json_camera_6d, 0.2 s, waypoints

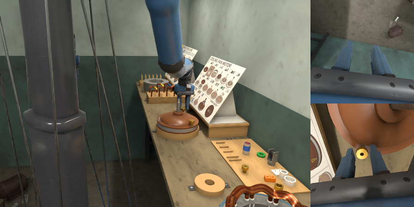R 147 20 1292, -3 95 31, -96 6 -28, 33. L -449 -137 1313, -7 84 54, -98 4 -19, 40. Base. Camera 515, 2 -95 -32
{"right": {"position": [0.147, 0.020, 1.292], "rotation": [0.283, 0.310, -0.908, -0.959, 0.063, -0.277], "gripper": 0.033}, "left": {"position": [-0.449, -0.137, 1.313], "rotation": [0.177, 0.549, -0.817, -0.981, 0.036, -0.189], "gripper": 0.040}, "base": [0.000, 0.000, 0.000]}

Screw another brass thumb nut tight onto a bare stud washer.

{"right": {"position": [0.147, 0.020, 1.291], "rotation": [0.712, 0.236, -0.661, -0.701, 0.203, -0.683], "gripper": 0.033}, "left": {"position": [-0.449, -0.137, 1.312], "rotation": [0.177, 0.548, -0.817, -0.981, 0.035, -0.190], "gripper": 0.040}, "base": [0.000, 0.000, 0.000]}
